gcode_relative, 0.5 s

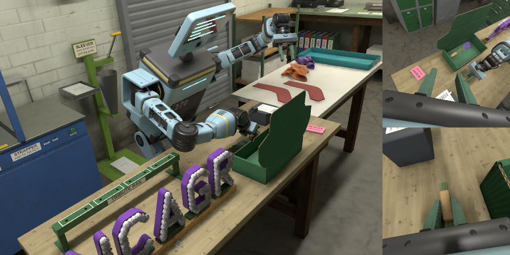R 423 131 22, 0 65 -76, 100 0 0, 21. L 479 330 367, 48 -50 -72, -71 -70 1, 40. Base. Camera 1174 -1063 829, -62 63 -47, 74 67 -7

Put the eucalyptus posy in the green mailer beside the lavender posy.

T1 G91 G1 X-0.1 Y-6.2 Z56.6 A0.0 B0.0 C0.0 S17.9
